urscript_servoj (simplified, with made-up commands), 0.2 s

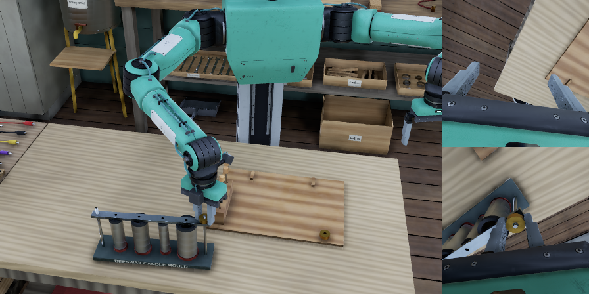R joints 92 30 -98 58 95 -85 -115, 766 -273 937, 1 0 -100, 59 80 0, 28. L joints 102 54 -92 91 97 -97 37, 622 356 1048, 0 0 -100, 0 -100 0, 110. Torso joints 599. Camera 1808 -307 1923, -81 6 -59, 8 100 -1
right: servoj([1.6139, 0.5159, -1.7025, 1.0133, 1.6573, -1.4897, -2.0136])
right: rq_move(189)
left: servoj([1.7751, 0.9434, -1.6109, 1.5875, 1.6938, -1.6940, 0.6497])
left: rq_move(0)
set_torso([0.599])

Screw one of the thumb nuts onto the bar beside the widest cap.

right: servoj([1.6128, 0.5129, -1.7058, 1.0104, 1.6569, -1.4893, -1.5193])
right: rq_move(252)
left: servoj([1.7732, 0.9441, -1.6120, 1.5886, 1.6926, -1.6914, 0.6498])
set_torso([0.600])
